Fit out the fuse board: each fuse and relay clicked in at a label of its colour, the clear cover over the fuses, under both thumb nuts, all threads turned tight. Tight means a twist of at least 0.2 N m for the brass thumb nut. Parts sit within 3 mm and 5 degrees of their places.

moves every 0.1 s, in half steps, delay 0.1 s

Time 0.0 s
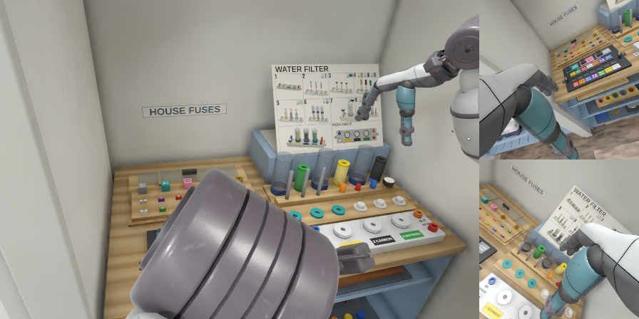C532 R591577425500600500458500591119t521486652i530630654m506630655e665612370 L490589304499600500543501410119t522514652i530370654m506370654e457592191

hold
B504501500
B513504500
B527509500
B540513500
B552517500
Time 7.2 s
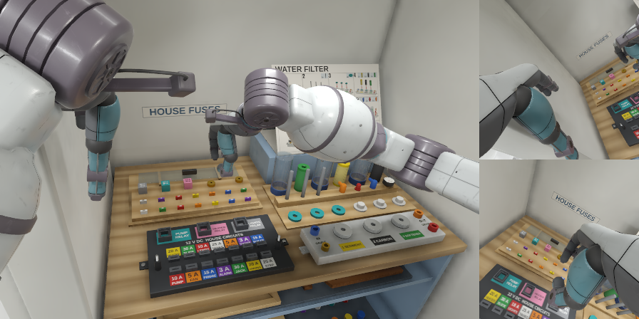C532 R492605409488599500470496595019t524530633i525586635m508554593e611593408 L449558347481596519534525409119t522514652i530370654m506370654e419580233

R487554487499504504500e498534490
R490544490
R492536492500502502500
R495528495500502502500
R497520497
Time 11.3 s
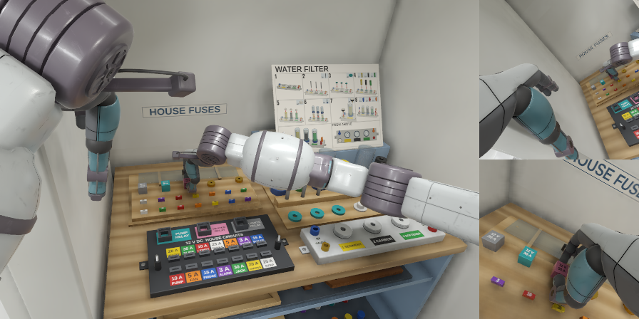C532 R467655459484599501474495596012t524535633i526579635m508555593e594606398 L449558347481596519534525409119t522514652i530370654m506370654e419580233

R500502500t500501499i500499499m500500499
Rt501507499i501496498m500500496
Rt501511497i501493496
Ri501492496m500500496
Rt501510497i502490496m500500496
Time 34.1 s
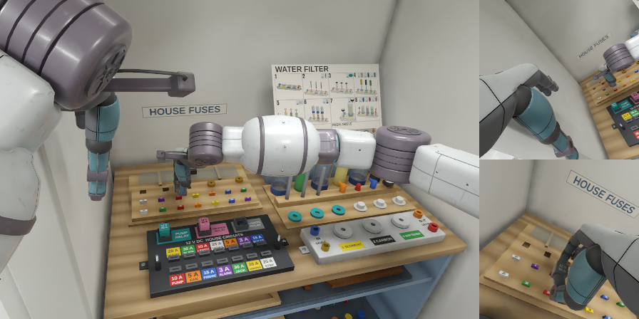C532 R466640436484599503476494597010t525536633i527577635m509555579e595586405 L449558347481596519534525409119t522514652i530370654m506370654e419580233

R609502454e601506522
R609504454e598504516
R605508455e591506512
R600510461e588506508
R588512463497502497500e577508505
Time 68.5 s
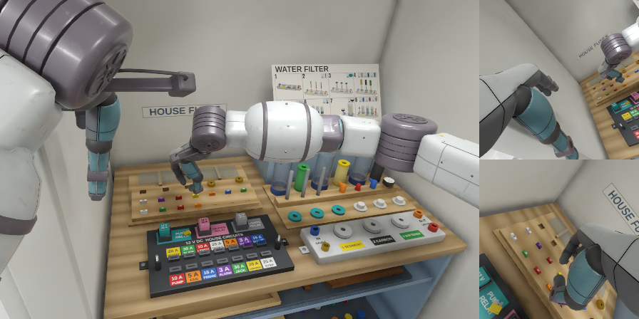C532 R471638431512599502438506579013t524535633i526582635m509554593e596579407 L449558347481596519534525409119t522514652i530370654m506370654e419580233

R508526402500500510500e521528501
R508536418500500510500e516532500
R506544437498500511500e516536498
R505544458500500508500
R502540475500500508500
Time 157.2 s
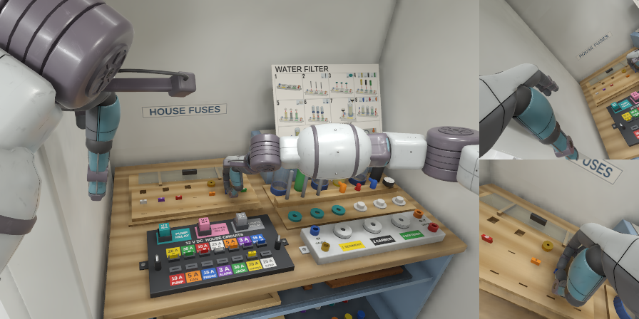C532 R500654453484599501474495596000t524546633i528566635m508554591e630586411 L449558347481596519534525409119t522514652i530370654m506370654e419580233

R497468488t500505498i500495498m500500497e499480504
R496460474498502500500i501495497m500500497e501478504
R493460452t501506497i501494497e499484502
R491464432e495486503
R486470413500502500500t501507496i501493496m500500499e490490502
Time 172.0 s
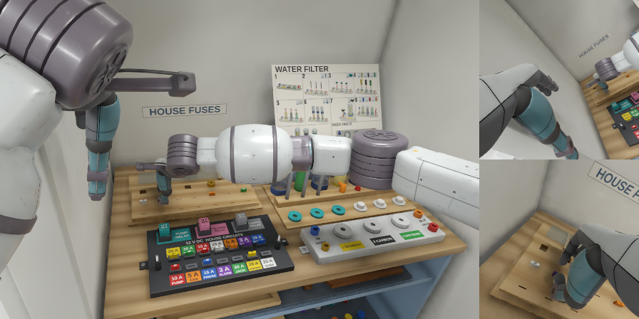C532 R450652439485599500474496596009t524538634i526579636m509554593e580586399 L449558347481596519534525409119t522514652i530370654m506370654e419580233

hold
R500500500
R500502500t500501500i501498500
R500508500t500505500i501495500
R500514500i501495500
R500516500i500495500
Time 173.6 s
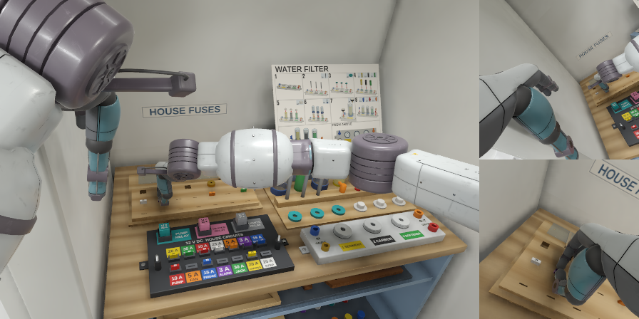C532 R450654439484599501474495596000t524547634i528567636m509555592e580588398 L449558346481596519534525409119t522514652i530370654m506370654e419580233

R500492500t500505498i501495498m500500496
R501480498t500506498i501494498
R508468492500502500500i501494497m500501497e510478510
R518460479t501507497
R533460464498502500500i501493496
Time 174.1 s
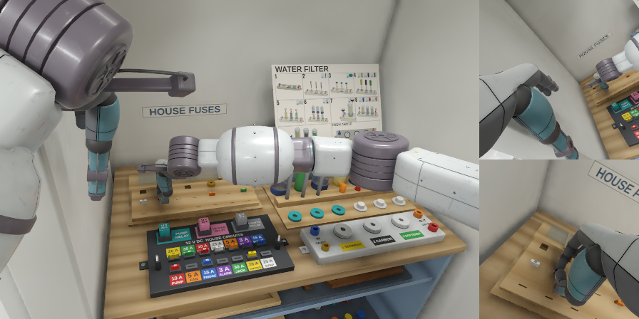C532 R450651439484599501474495596000t524546634i528566636m509555587e581586399 L449558347481596519534525409119t522514652i530370654m506370654e419580233

R546464448t501508496m500500499
R559470437498502500500t501509496i501492495m500500499e558484528
R567476427
R570482422498502499500t502510495i502491494m500500498
R571490418e553500517
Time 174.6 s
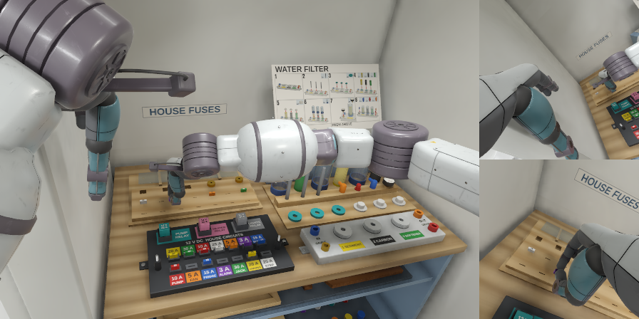C532 R462642425483598501476495597000t524546634i527566636m509555585e594582405 L449558347481596519534525409119t522514652i530370654m506370654e419580233

R571494418498502499500e551498515
R571498418498502499500t502511494i502489493m500500499e546502512
R571504418e541510509
R570508420497502497500t502513494i502488493m500500498e539510508
R567512425e532512505
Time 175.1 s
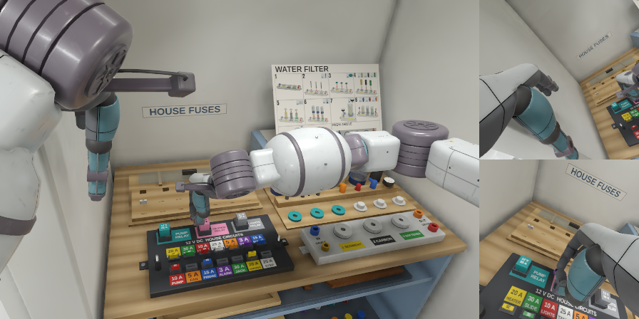C532 R480641404482598501477495597000t524546634i527566636m509555583e607583409 L449558346481596519534525409119t522514652i530370654m506370654e419580233

R562514430498502499500t502514493i503487492m500500498e527514502
R554518438498502499500e523518501
R545522446498502499500e516518498
R534528459t503515492i503486491m500501499e512520497
R525528474498502499500e507518496
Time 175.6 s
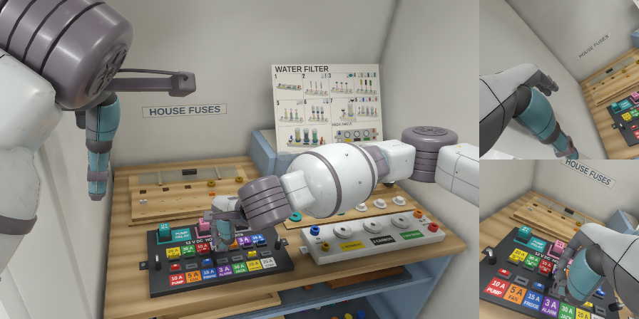C532 R495644387482598500479496598000t524547634i527566636m509555581e614587410 L449558346481596519534525409119t522514652i530370654m506370654e419580233

R513526485
R504520493
Ri503485490m500500499
R500504500
hold
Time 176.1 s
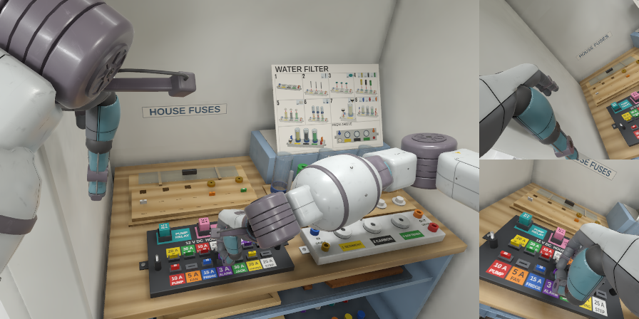C532 R498650383483599499480498598000t524547634i528566636m509556580e615591409 L449558347481596519534525409119t522514652i530370654m506370654e419580233

hold
R502502501502496501500
R502506501504494501500
R502510500
R500510498500498500500
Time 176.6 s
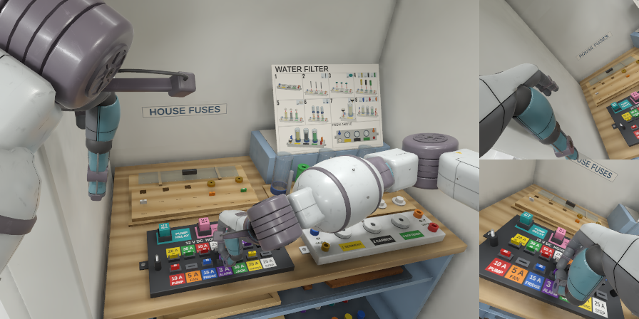C532 R498651383483598500477496597000t524547634i527566636m509556579e616591409 L449558347481596519534525409119t522514652i530370654m506370654e419580233

R498514500500498500500
R498518500
R500524500
R498528500e498508499
R498528500
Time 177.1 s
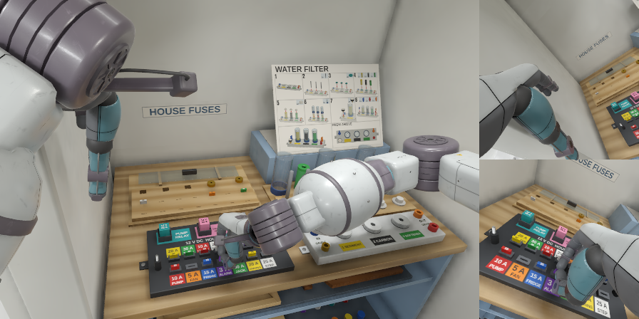C532 R498652383482598501476495597000t524546634i528566636m509556579e617592409 L449558346481596519534525409119t522514652i530370654m506370654e419580233

R498526500
hold
hold
R500518500t501508496i502492496
R500510500t500500501i500499500
R500506500t500499500i500501500
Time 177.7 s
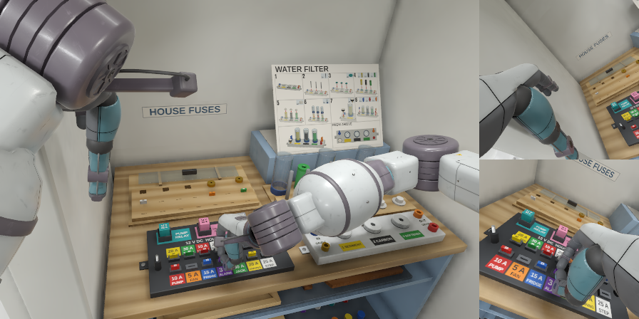C532 R498653383482598500476495597000t525546633i528566635m509556579e617592409 L449558346481596519534525409119t522514652i530370654m506370654e419580233

R498502499
R500500498t500498500i500502500
R500496500t500498500
R500486500t500495500i499506500m500500501
R499476502t500492500i498511500m500499506
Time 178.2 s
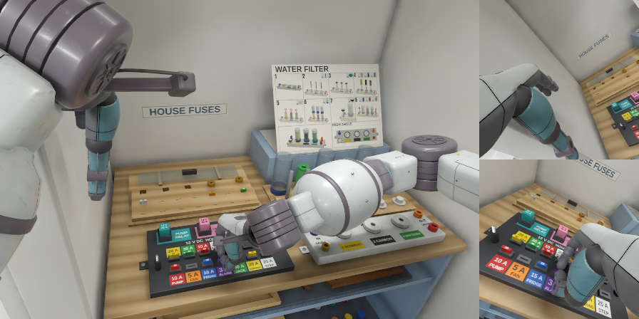C532 R498653383483598500476496597000t524544633i528568635m509556579e616592409 L449558347481596519534525409119t522514652i530370654m506370654e419580233

R497468515m500498509e503476505
R495462532t500496500m500498509e508468508
R491464558t500500501m500500507e514468509
R487472577t500501500m500501505e520474508
R486478598500498500500e524476507
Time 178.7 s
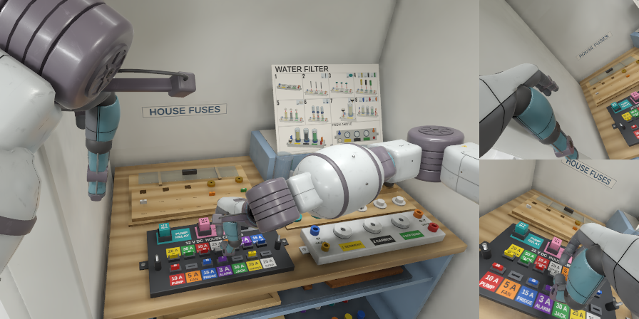C532 R497644391483599500476496597009t524537633i526579635m509554590e618587410 L449558346481596519534525409119t522514652i530370654m506370654e419580233

R483484606e522478505
R482492609e515484505
R480494611502500500500e509488502
R482502611e504494501
R482506611e500496500
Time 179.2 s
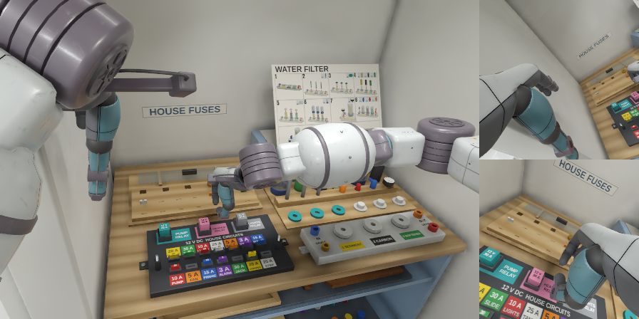C532 R492641418484599500475496597009t524538633i526579635m509555592e622581412 L449558347481596519534525409119t522514652i530370654m506370654e419580233

R483514604e498500500
R484518598500498502500e492504500
R485524586e489508498
R488526573
R491530551502500501500
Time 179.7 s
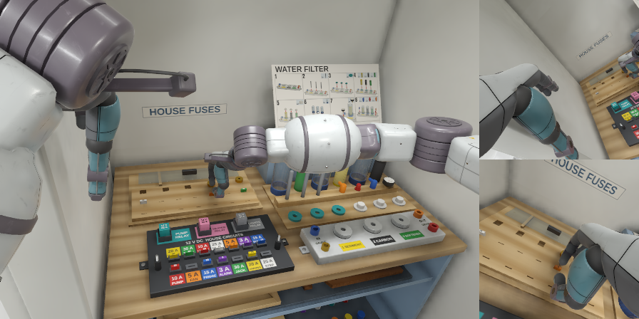C532 R489645443484599499474496597009t524538633i526579635m509555592e620581412 L449558347481596519534525409119t522514652i530370654m506370654e419580233

R494534534
R496530517502500500500
R497522507502500500500
hold
hold
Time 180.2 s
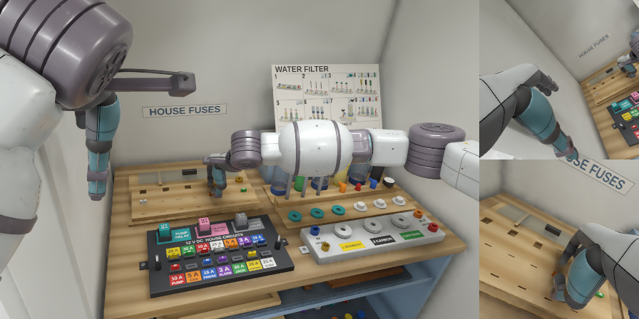C532 R488652450484599500474496596009t524538633i526579635m509555592e618585411 L449558347481596519534525409119t522514652i530370654m506370654e419580233

hold
hold
R500510500t500501500i500498500
R500518500t500504500i501495500
R500518500
R500510500t500504500i501495500
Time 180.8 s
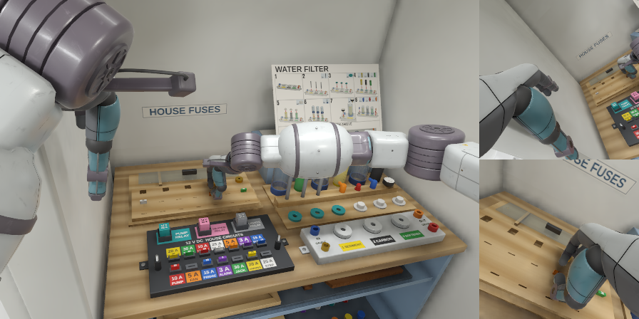C532 R488654450484599501474495596007t524539633i526577635m509555592e618586410 L449558346481596519534525409119t522514652i530370654m506370654e419580233

R500504500t500503500i500495500
Ri500495500
Rt500503500i500495500
Rt500503500i501495500
Rt500504500i501496500
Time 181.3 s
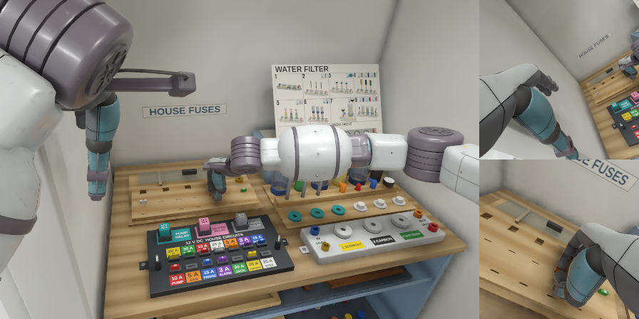C532 R488655449484599501474495596000t524544633i527569635m509555592e618587410 L449558346481596519534525409119t522514652i530370654m506370654e419580233

Rt500501500i500499500
Rt500501499i500499499
Rt500502498i500497498m500500497
R500498500m500499496
R500490500t501503499i501496499e500488502
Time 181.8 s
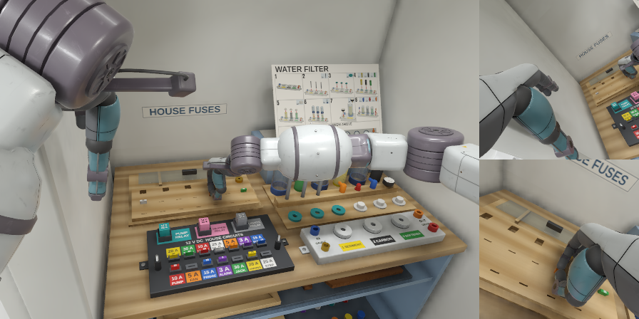C532 R488655450484599501474495596000t524545633i528567635m509555592e618587410 L449558346481596519534525409119t522514652i530370654m506370654e419580233

R500478498m500500498e501482504
R498464484500502500500t501504499i501496498e501480504
R498458466498502500500t501505498i501496497m500500498e503482503
R494456440t501506498i501495497e499482502
R492462420498502500500e494484501
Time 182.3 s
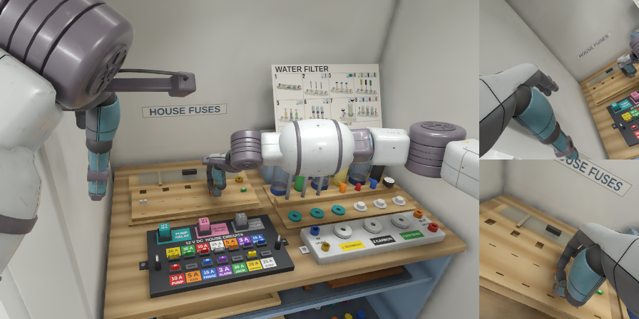C532 R487649446484599500475495597000t524546633i528566636m509554588e618583411 L449558347481596519534525409119t522514652i530370654m506370654e419580233

R489472398t501507497i501494497m500500498e485492499
R489478390i501493496e481496498
R488488384500502498500e474502496
R490492383498502499500t501508496i501492495m500500499e466504494
R487498382498502499500e461508492
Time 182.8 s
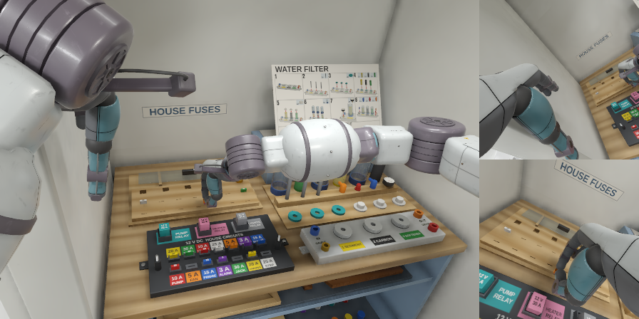C532 R485641422483599501476495597000t525546633i528566636m509554585e615581411 L449558347481596519534525409119t522514652i530370654m506370654e419580233

R488504384498502499500t501510496i501491495m500501498e457512489
R488510386498502499500e452516486
R489512392t502511495i502490494e452516486
R490518404498502500500e456520486
R492522420t502511494i502488493m500500498e460522485
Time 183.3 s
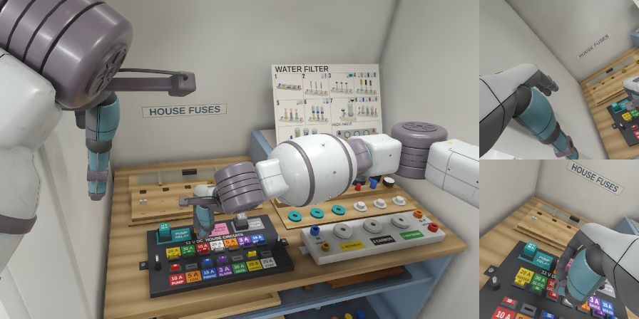C532 R482642393483599500478497598000t524546634i527566636m509555583e605585408 L449558346481596519534525409119t522514652i530370654m506370654e419580233

R494524440e468522485
R496530454498502499500t502513493i503487492m500500498e475522487
R497526476
R498522490
Rt502514492i503486491m500500499
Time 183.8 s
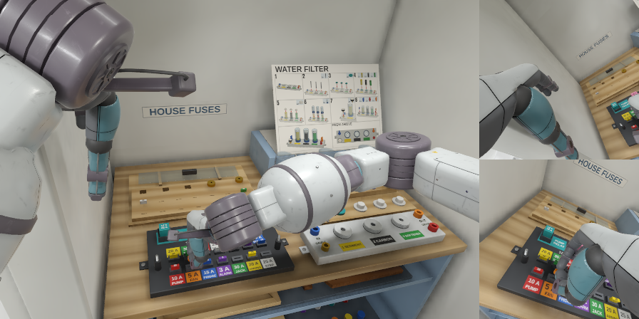C532 R480648378483598499480497598000t524547634i527566636m509555581e597590405 L449558346481596519534525409119t522514652i530370654m506370654e419580233

hold
R500500500
Rm500501498
hold
R500504500500498502500
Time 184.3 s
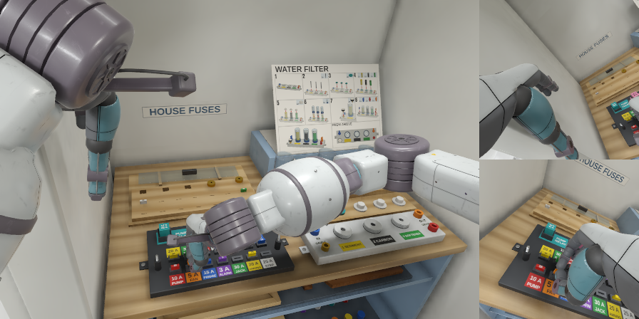C532 R480650378483599499480498598000t524547634i528566636m509556579e597591405 L449558346481596519534525409119t522514652i530370654m506370654e419580233

R502506500501496504500
R502510500
R500510500
R498514499
R498518499
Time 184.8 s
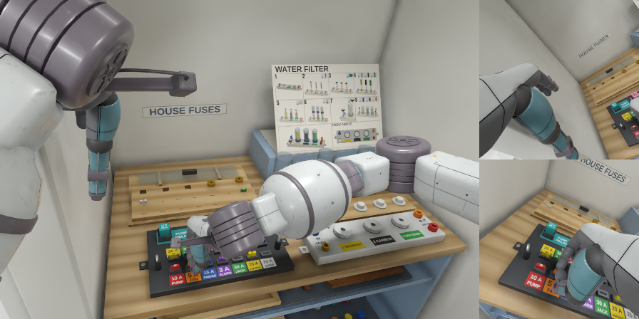C532 R480652378481598499478497598000t524547634i528566636m509556578e598592405 L449558346481596519534525409119t522514652i530370654m506370654e419580233

R498524500
R498528500
R498528500
R498528499
R498524499
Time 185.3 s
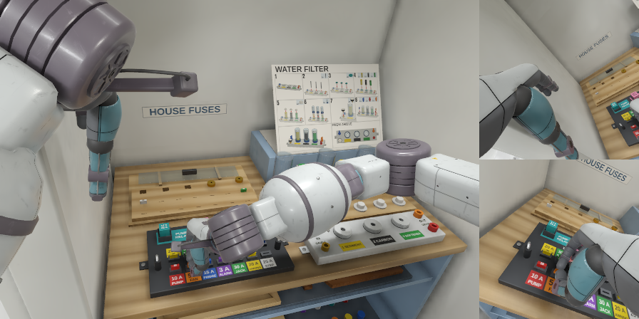C532 R480653378481598499478496598000t524546633i528566635m509556578e598594404 L449558346481596519534525409119t522514652i530370654m506370654e419580233

hold
hold
R500518498t501508497i501492496e498500499
R500510498t500500501i500499500
R500506498t500499500i500501500
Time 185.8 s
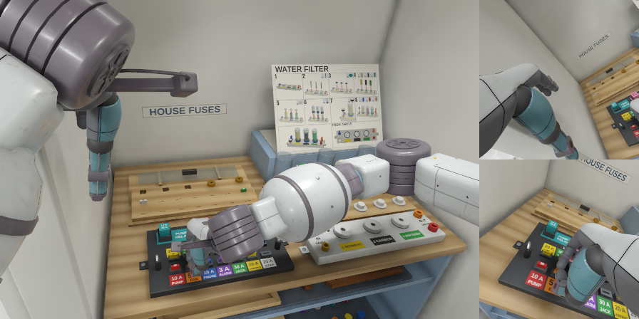C532 R480653378481598499478497598000t524546632i528567635m509556578e598593404 L449558346481596519534525409119t522514652i530370654m506370654e419580233

R500502498
R500500500t500498500i500501500
R500496500t500498500i500502500
R498488500t500494500i499506500m500500501
R497476503t500491500i498511500m500499506
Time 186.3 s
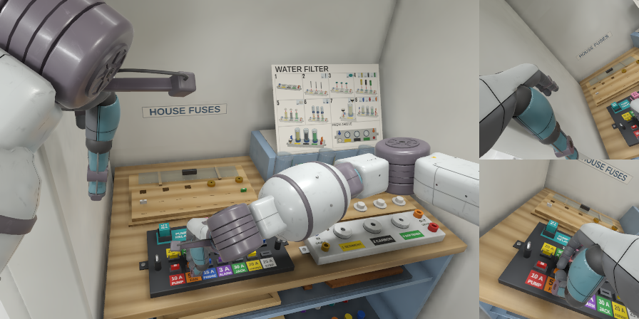C532 R480653378481598499478497598000t524544632i528568635m509556578e598593405 L449558346481596519534525409119t522514652i530370654m506370654e419580233

R489466513t500493500m500500507
R478460530502498500500t500497501m500500507e491468506
R462464550t500501501m499500507e484464504
R450470567m499499506e482470500
R439478582500500498500t500501500m500499505e476478495
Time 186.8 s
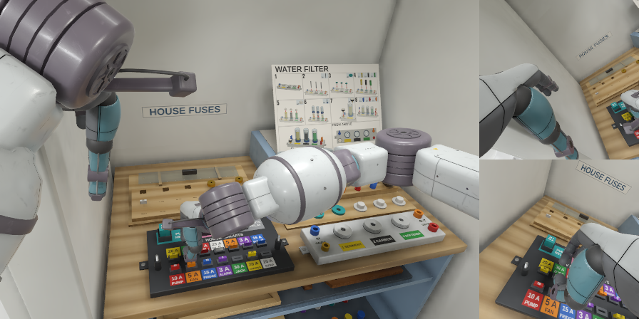C532 R474644386482598500477496597009t524537633i526579635m509555588e596587405 L449558346481596519534525409119t522514652i530370654m506370654e419580233

R434486589500498500500m500500502e470484493
R429492592502498500500m500500502e465486490
R429496594e462490486
R429500594502498501500e455492484
R431506594e452496480
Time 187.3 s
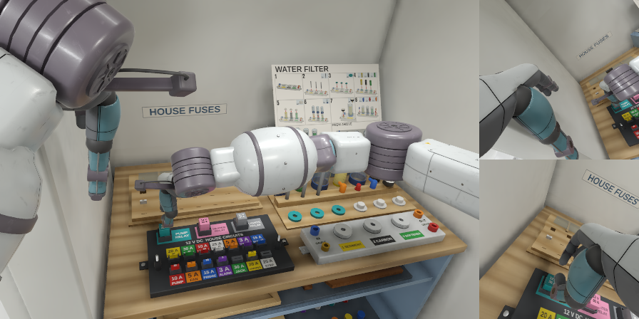C532 R457641408484599499476497597008t524538633i526579635m508555592e588583403 L449558347481596519534525409119t522514652i530370654m506370654e419580233

R432514589502498501500e447502475
R435514585e444504472
R445522574e448508471
R453526562502500501500
R464530547
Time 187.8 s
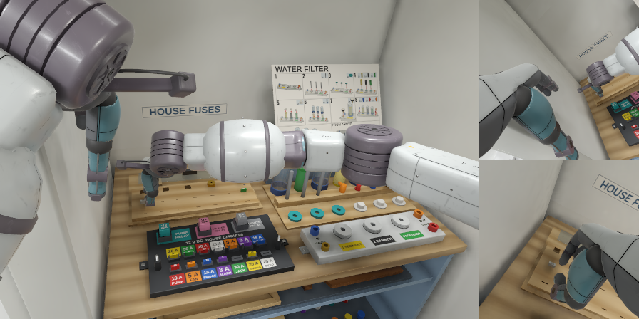C532 R442645430484599499475497597008t524538633i526579635m508555593e574582397 L449558347481596519534525409119t522514652i530370654m506370654e419580233

R475534533504498501500
R488532517
R496524507
R498514500
R500506500
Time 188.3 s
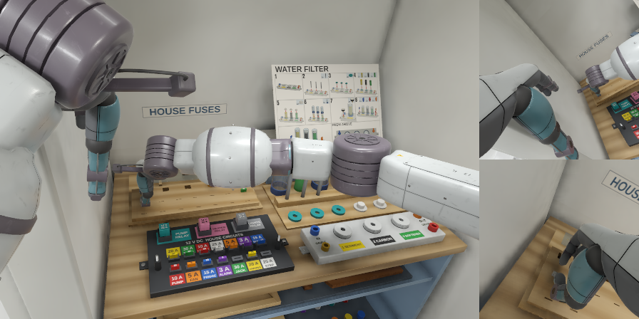C532 R437652436484599500474495596008t524538633i526579635m508555593e567586392 L449558347481596519534525409119t522514652i530370654m506370654e419580233

hold
hold
hold
R500508500t500501500i500499500
R500516500t500504500i500495500
R500516498
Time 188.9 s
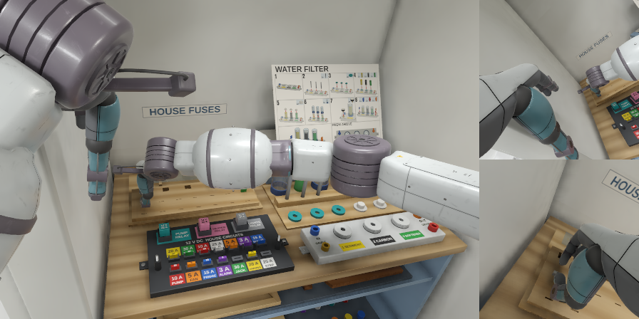C532 R437652436484599501474495596008t524538633i526579635m508555593e567587392 L449558347481596519534525409119t522514652i530370654m506370654e419580233

R500510500t500504500i500495500
Rt500503500i500495500
R500502500i500495500
Rt500503500i500495500
Rt500504500i500495500
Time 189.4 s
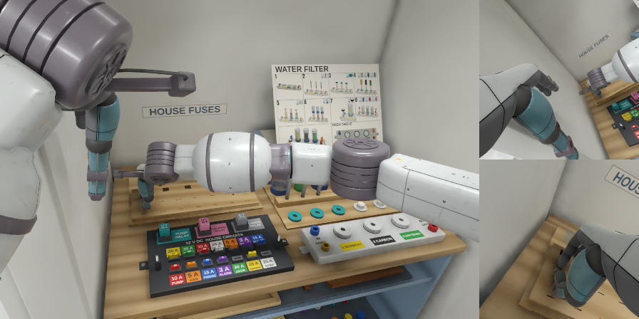C532 R437655436484599501474495596000t524543633i527571635m508555593e567588391 L449558347481596519534525409119t522514652i530370654m506370654e419580233

Rt500504500i500495500
Rt500504500
Rt500500499i500499499
Rt501502498i501497498m500500498
R500500500m500499496
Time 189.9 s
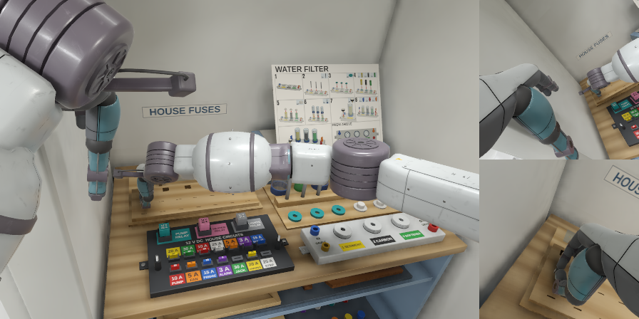C532 R437655436484599501474495596000t524546634i527567636m508555593e567588391 L449558346481596519534525409119t522514652i530370654m506370654e419580233

R500492500t501504498i501496498
R502480500m500500497e503484505
R513468495e516476517
R528462487500502500500t500505498i500495498m500500498
R552466476m500500498
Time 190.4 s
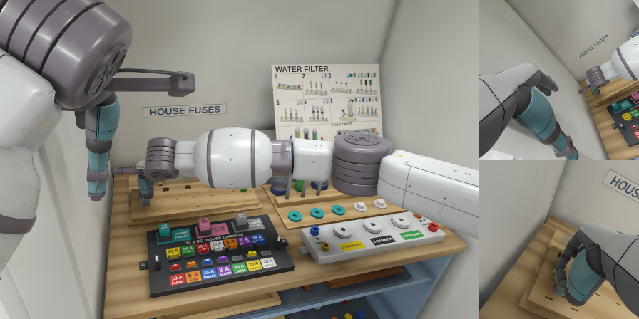C532 R438651435484599501474495596000t524546633i528567635m508554588e568585392 L449558347481596519534525409119t522514652i530370654m506370654e419580233

R567466468498502500500
R584472462t501507497i501493496m500500498
R593478456e588488543
R598484453498500499500t501508497m500500498e589488539
R597486451498502499500t502509496i502492495e588492533
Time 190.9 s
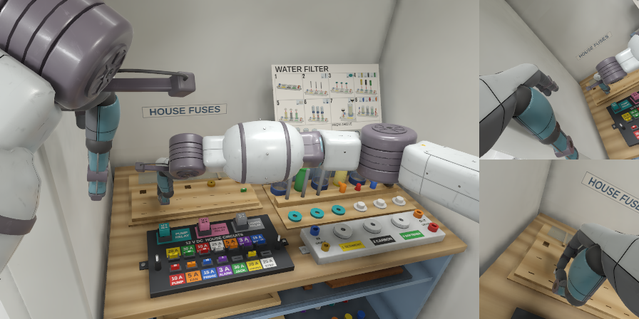C532 R455644427483599501475494597000t524546633i528567636m508554585e587583403 L449558347481596519534525409119t522514652i530370654m506370654e419580232

R599492450e584500528
R599494450495502497500t502510495i502490494m500500499e583500524
R600496452e583500520
R600500452t501511495m500501498e582500516
R600502452498502499500t502511494i503489493e579502513
